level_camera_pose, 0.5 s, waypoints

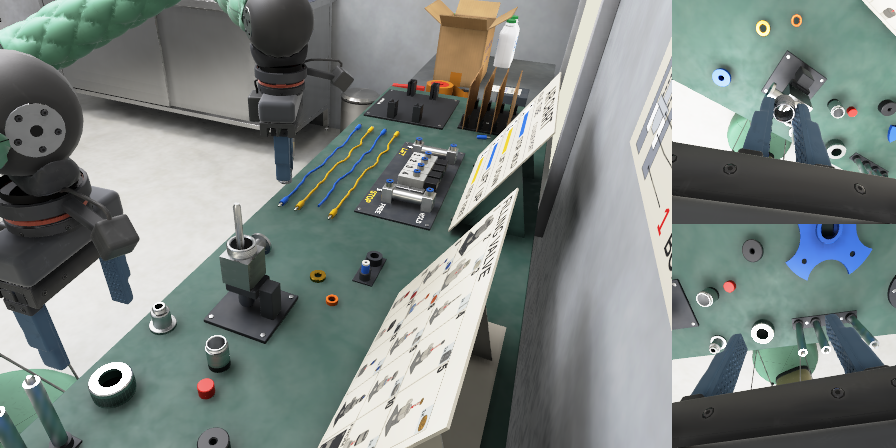R -227 342 333, 0 100 1, -31 1 -95, 79. L -68 335 651, 0 100 1, -4 1 -100, 20. Camera 1378, 2 56 83, 100 -3 0
R443586333500600501469501405079 L483584413500600501496501400020

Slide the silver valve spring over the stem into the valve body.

R443586333500600500469500405079 L466586405500600500496500400000
